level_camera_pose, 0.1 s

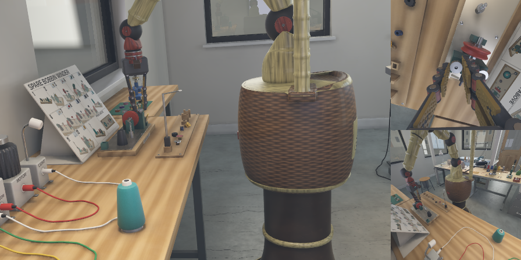R -236 360 1645, 1 100 1, -96 1 -28, 22. Base. Camera 471, -2 28 96, 100 7 0
R441590661501600501404501472022 B500500500

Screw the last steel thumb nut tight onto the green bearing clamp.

R441590661501600501400501490014
